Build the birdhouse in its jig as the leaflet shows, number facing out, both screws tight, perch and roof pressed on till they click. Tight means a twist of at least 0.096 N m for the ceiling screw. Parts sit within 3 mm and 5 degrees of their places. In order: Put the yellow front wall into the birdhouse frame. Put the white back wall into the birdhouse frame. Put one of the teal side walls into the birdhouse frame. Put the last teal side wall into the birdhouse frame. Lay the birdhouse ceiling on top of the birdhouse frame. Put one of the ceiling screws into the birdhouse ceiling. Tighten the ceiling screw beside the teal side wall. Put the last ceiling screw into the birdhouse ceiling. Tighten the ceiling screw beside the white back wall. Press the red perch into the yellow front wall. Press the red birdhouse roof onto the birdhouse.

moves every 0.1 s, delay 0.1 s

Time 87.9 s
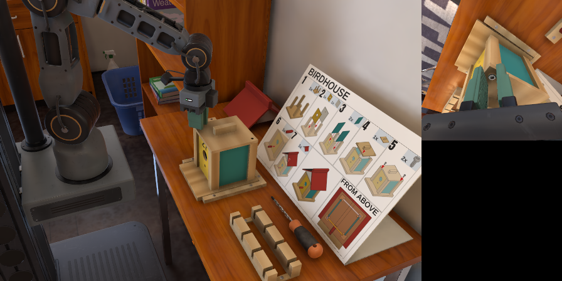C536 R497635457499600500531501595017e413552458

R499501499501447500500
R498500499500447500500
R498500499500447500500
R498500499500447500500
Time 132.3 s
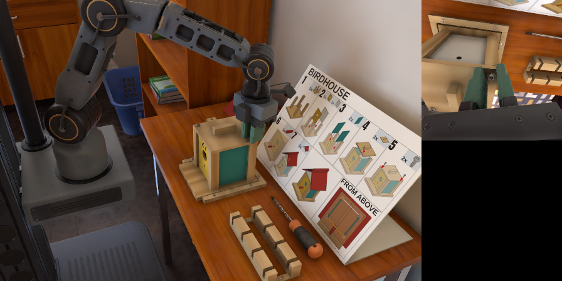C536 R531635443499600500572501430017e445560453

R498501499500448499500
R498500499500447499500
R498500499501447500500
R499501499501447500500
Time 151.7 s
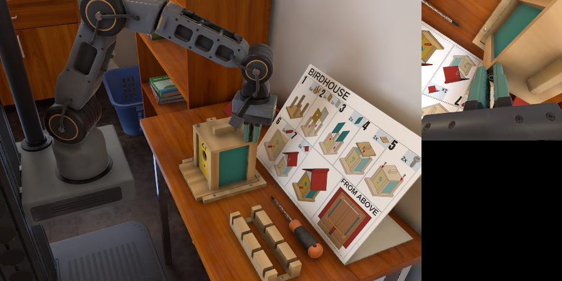C536 R531635443500600501408500540010e445560453

R498501499500551501500
R498501499500551500500
R498501499500551500500
R498501499501549501500
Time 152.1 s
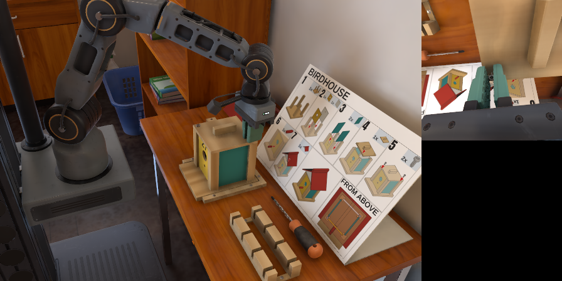C536 R531635443500600500472500596010e445560453

R498501499501542501500
R498501499500533500500
R498501499500519500500
hold
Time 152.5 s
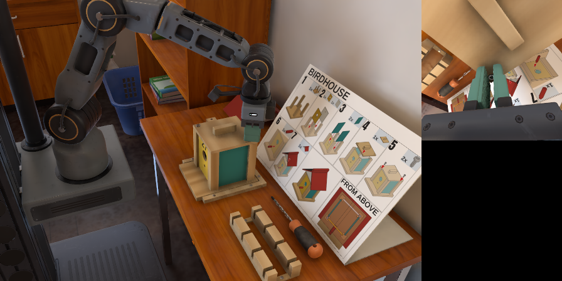C536 R531635443500600500520500598010e445560453

hold
R498501499500504500500
R498501499500509500500
R498501499500513500500
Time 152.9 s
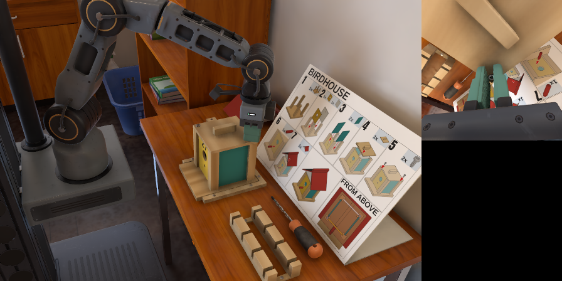C536 R531635443500600500526500597010e445560453

R498501499500517500500
R498501499500518500500
R498501499500518500500
R498501499500518500500
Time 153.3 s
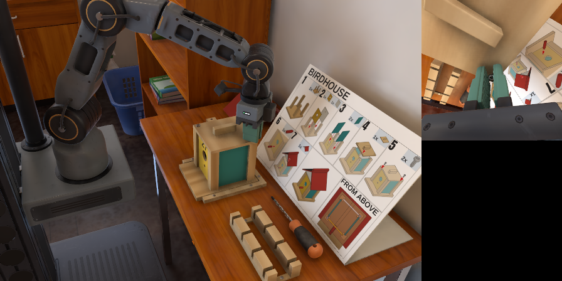C536 R531635443500600500552500585010e445560453

R498501499500516500500
R498501499500512500500
R498501500500497500500 B500500500
hold
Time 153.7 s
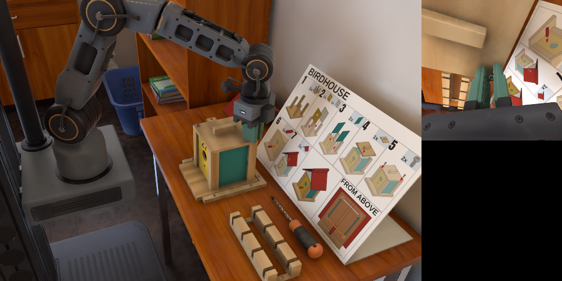C536 R531635443500600500565500576010e445560453

hold
R498501500500500500500
hold
R498501499500501500500
R498501499500508500500
R498501500500516500500
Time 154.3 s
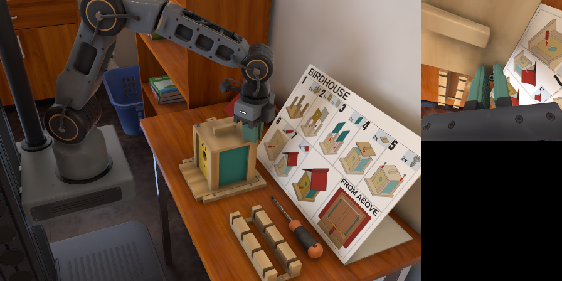C536 R531635443500600500561500579010e445560453

R498501500500522500500
R498501500501527500500
R498501499501530500500
R498501499500531500500
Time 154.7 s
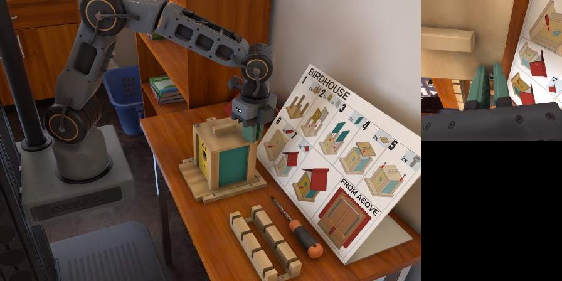C536 R531635443500600500583500556009e445560453

R498501499500530501500
R498501499500529501500
R499501499500530500500
R498501499500531500500
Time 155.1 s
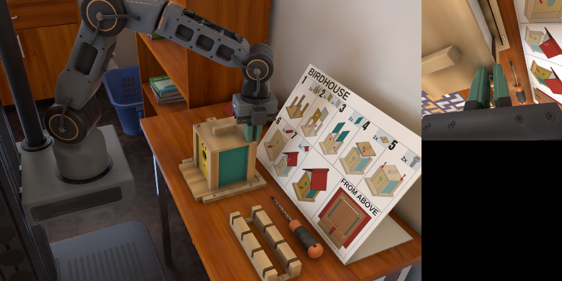C536 R531635443499600500599501514009e445560453

R498501499500531500500
R498501499500530500500
R498501499500530500500
R498501499500529500500
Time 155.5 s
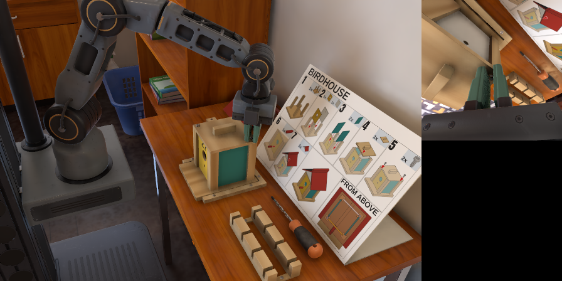C536 R531635443499600500593501463009e445560453

R498501499500525501500
R498501499501519501500
R498501499501511500500
hold
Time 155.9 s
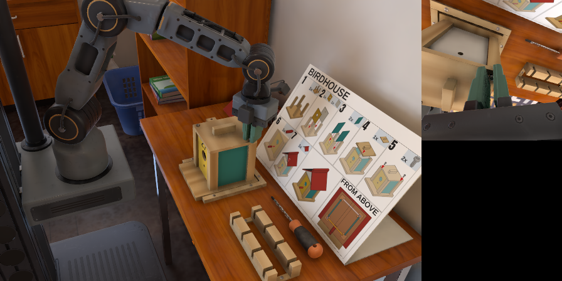C536 R531635443499600501577502436009e446560453

hold
R498501499500500500513
hold
hold
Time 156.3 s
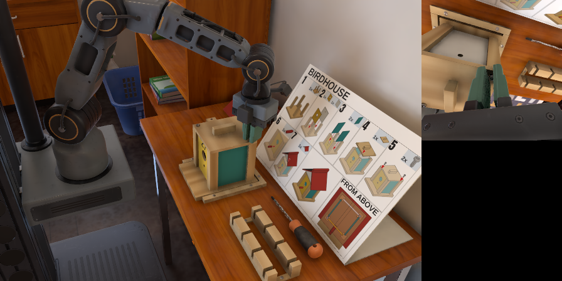C536 R531635443499600501574501433009e445560453

hold
hold
R498500499
hold
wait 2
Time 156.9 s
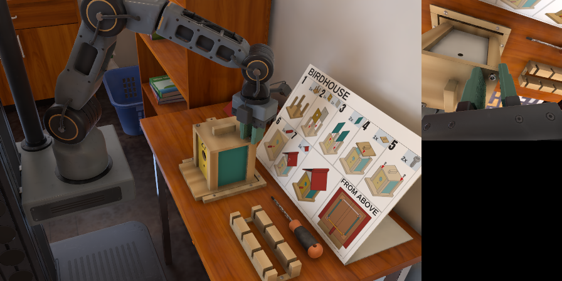C536 R530636443499600501574501433022e445560453

R498495500500499500510
R498488500500497500500
R497484503500490500500
R495484507501481500500
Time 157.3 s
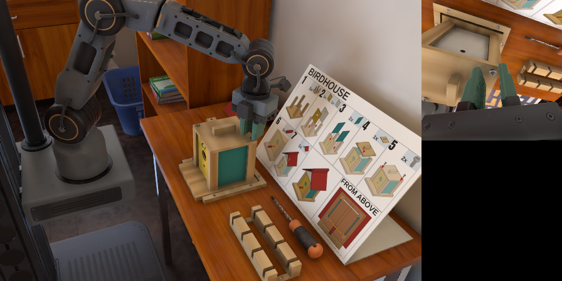C536 R530632443499600501577501436025e445560453

R493487511501471499500
R492492514501463499500
R491495516502459500500
R491497516502459500500
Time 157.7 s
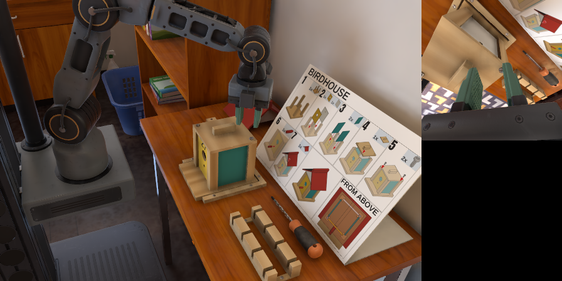C536 R528627449499600502598501479032e441558455

R491497516502458500500
R491496516502457500500
R491497516502457501500
R491497516502458501500
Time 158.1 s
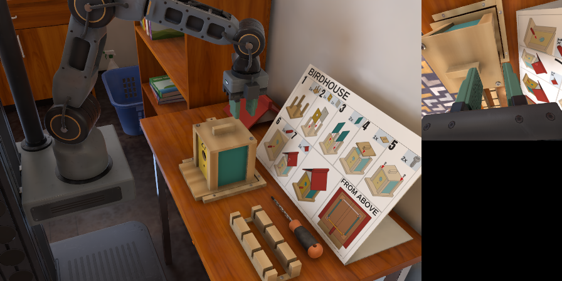C536 R524625457496600504587501550032e437556457

R491497515502459501500
R490496515501458501500
R490496515501458502500
R491497515501458502500
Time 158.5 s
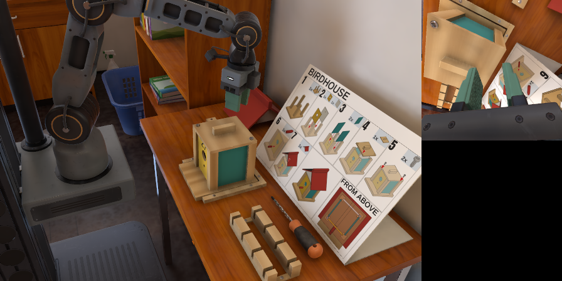C536 R521623464493600502547501588032e436556458

R492497515501458502500
R491497515500458502500
R491496515500458502500
R491496515500458502500
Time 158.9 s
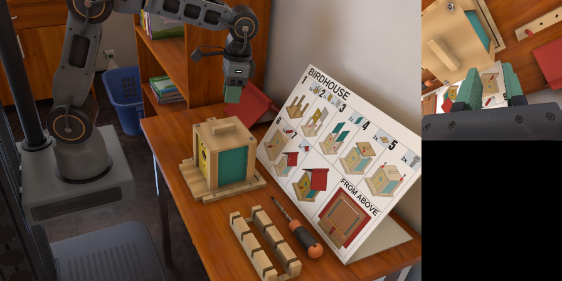C536 R518622471490599497485501599032e435556460

R491497514499458501500
R491497514499459501500
R491497514499458502500
R492499514497459502500
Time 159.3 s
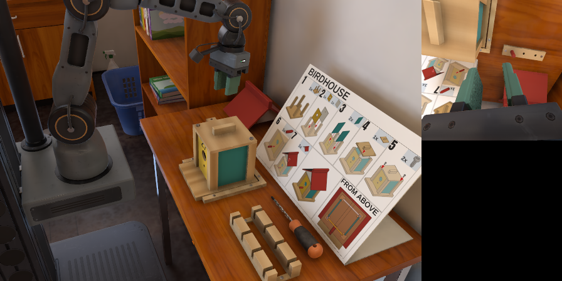C536 R514620478491599490428501570032e432555462

R493504514494460502500
R493511513491461501500
R493518512487463500500
R493523511482464499500
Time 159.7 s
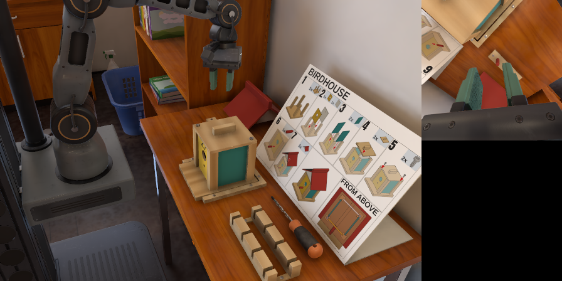C536 R512623484499597475401503516032e429554464

R495529511479465497500
R496533511478467495500
R497534512477467492500
R498534512478468489500
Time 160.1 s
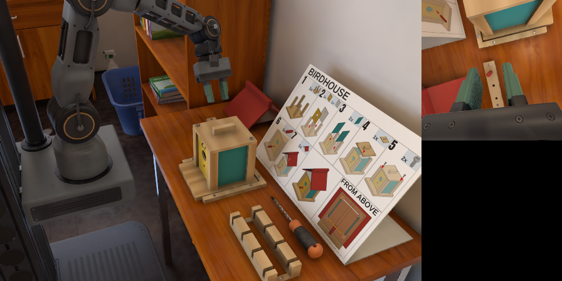C536 R510636489524584451408504462032e429555469

R498534512480469487500
R499532511483472487500
R500530509487476489500
R501526507490481491500
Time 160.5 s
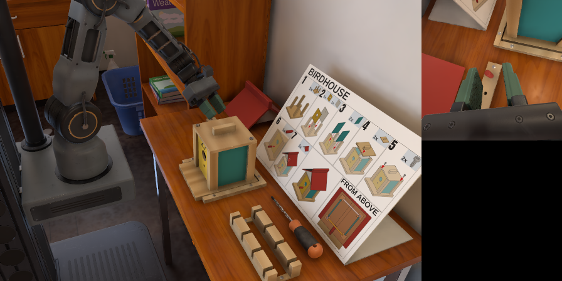C536 R510650494561561449435502424032e431557477

R502520503494488493500
R502515501497493496500
R501510499
R500505498499499499500
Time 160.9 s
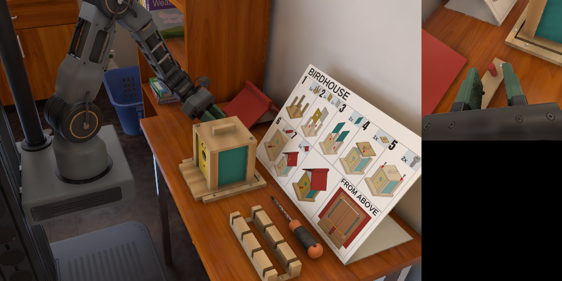C536 R512658496574551456449500414032e437561483

hold
R499501499500500500500
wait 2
R501502498
R504503496
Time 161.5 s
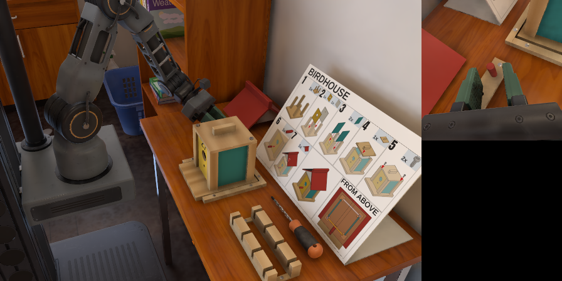C536 R512659496574551456449500414032e438561484

R509506494
R512508492
R510507493501500499500
R506505494
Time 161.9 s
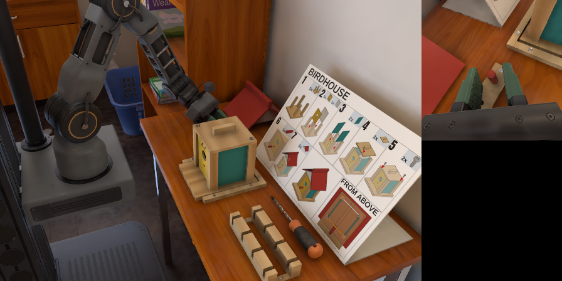C536 R517662493574551456449500414032e442563485

hold
hold
hold
R499500500500500500468
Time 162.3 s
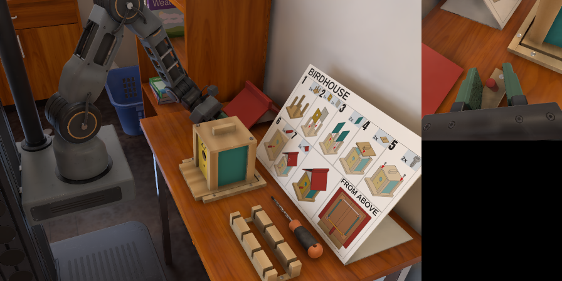C536 R518663492574550456449501414032e443564485

hold
hold
R498501499
hold
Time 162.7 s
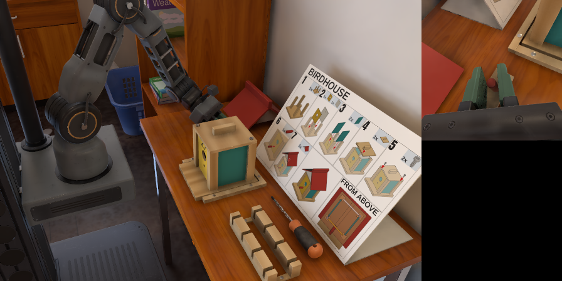C536 R518663492574551456449501414012e443564485

hold
hold
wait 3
R499497499
R498493498500502501500
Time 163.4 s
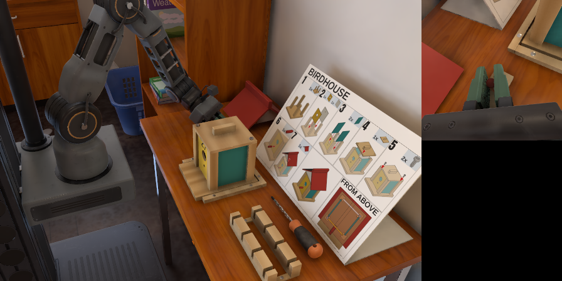C536 R518663492574551456449501414011e443564485

R494485496502507503500
R489477494505513505500
R483468489508521509500
R478463486511529512500
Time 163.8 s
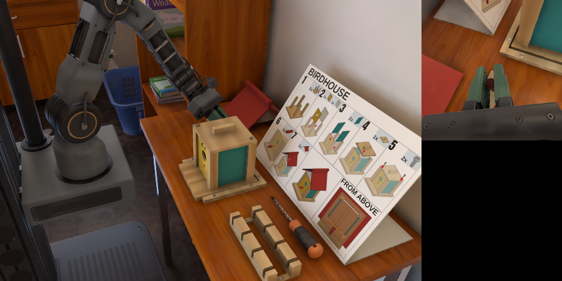C536 R515654490564557449437501422011e438560481

R474460485514534514500
R472461486516535514500
R471465483519535513500
R471471479521533511500
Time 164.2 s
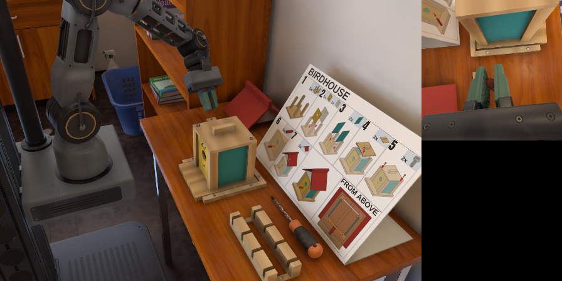C536 R504638484523579442408499462011e428555470

R471481474523530509500
R471491469524527507500
R472500464526523505500
R473505460528522504500
